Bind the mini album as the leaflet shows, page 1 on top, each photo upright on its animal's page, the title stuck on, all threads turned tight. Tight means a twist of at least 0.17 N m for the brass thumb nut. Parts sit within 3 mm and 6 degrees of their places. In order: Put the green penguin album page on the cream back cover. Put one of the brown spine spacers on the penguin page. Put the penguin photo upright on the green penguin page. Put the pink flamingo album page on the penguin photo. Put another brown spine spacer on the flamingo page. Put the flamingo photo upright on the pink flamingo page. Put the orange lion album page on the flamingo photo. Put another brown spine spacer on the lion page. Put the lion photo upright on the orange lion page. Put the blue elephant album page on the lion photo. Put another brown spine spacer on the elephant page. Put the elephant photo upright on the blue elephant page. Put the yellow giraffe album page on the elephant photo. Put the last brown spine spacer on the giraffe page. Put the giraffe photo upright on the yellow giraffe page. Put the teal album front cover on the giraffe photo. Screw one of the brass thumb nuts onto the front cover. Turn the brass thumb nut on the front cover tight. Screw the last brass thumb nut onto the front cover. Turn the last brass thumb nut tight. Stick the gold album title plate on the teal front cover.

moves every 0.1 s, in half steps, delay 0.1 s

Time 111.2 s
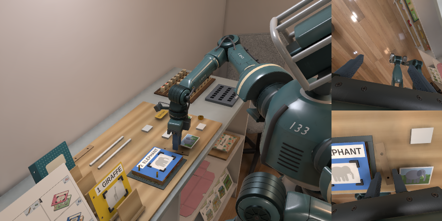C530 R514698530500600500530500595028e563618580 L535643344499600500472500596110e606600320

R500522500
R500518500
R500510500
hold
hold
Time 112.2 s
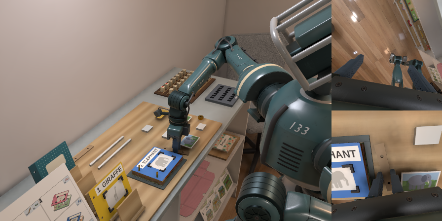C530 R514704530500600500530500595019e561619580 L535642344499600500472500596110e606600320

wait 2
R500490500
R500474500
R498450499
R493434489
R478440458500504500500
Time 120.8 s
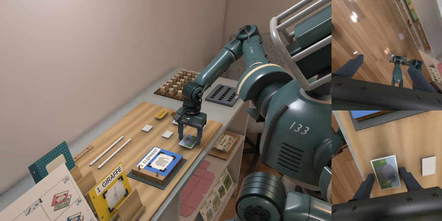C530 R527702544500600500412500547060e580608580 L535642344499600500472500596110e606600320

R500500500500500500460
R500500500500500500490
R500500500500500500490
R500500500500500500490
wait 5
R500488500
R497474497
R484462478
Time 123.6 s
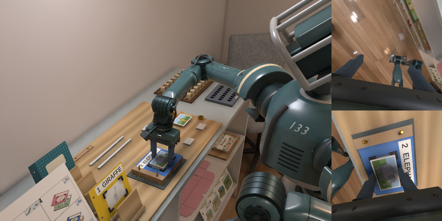C530 R500696505500600500412500547054e538634570 L535642344499600500472500596110e606600320

R501506502502500501500
R500506500
R499506498
R500504500
R500504500
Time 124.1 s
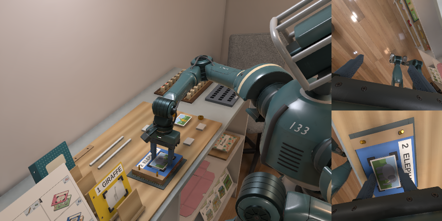C530 R500697506499600502412498547054e538635570 L535643344499600500472500596110e606600320

hold
hold
R500500500
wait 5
R500500500500500500512
hold
hold
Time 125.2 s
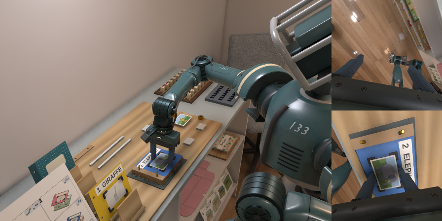C530 R500698506499600501412498547061e538635570 L535642344499600500472500596110e606600320

hold
R500494500
R501484502
R498466501495504503500
R493450496486510508500
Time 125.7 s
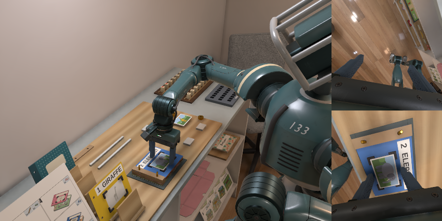C530 R500695506498600501412498547066e538634570 L535643344499600500472500596110e606600320

R486448493475518513500
R481462491463528518500
R478474489456532522500
R476478488452534523500
R474478486450532524500
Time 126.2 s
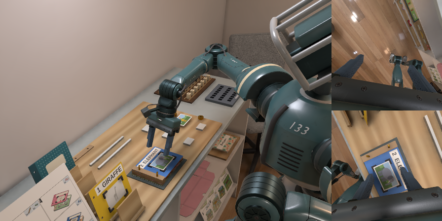C530 R495684503479594473425502566066e551625577 L535642344499600500472500596110e606600320

R471476483449526524500
R469474477445516525464
R467472472443508526500
R468476475450502522500
R474482480463496518500
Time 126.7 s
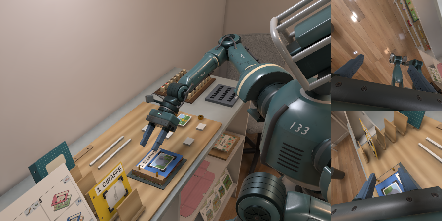C530 R487677497454563437434523572049e564617580 L535642344499600500472500596110e606600320

R481486482473494516500
R483486484476494513500
R483486482476492511500
R483488476476490513500
R482490472476490513500
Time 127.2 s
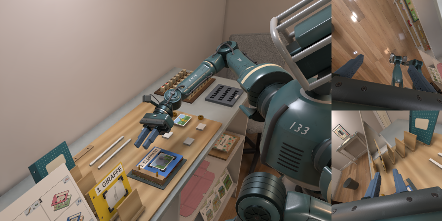C530 R482673492452538421427532560030e563624580 L535642344499600500472500596110e606600320

R481492470475490513500
R481492470475490513500
R476500463478492512500
R470510452482494511500
R473514455488496508500
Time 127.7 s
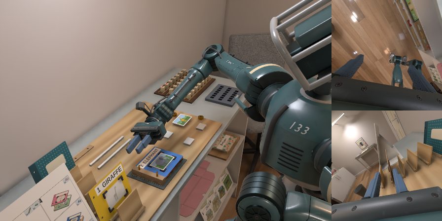C530 R476672483456514411418534545030e550626576 L535642344499600500472500596110e606600320

R483514469e461508477
R494510485e487510491
R498504494
hold
hold
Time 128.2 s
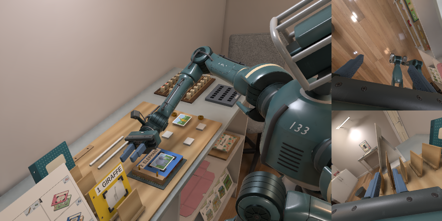C530 R472674477457509410417534543030e539627571 L535642344499600500472500596110e606600320

R494500491
R489502482
R484504471e477512483
R482504465
R483504469
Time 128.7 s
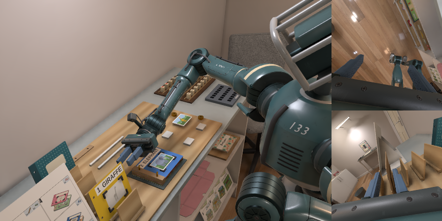C530 R470675472457509410416534543030e536628569 L535643344499600500472500596110e606600320

R487502476
R494502487
hold
hold
R501500502500500500470
